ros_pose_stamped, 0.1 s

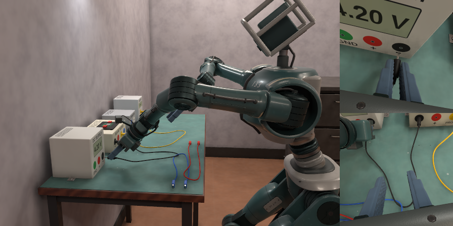R 438 -104 944, 68 19 -71, 26 -96 -1, 34. L 647 40 827, 71 -1 -71, 0 -100 1, 11. Base. Camera 284 1184 1280, 12 -96 -24, -99 -12 -1
right_pose: {position: {x: 0.4375, y: -0.1042, z: 0.9440}, orientation: {x: -0.916, y: -0.122, z: -0.378, w: 0.054}}
right_gripper: {position: 0.0341}
left_pose: {position: {x: 0.6468, y: 0.0396, z: 0.8268}, orientation: {x: 0.924, y: 0.003, z: 0.383, w: 0.004}}
left_gripper: {position: 0.0108}
base: {forward: 0.0000, left: 0.0000, turn_left: 0.000}

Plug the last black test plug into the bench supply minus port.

left_pose: {position: {x: 0.6471, y: 0.0383, z: 0.8298}, orientation: {x: 0.924, y: 0.002, z: 0.383, w: 0.004}}
left_gripper: {position: 0.0000}
base: {forward: 0.0001, left: 0.0000, turn_left: 0.000}
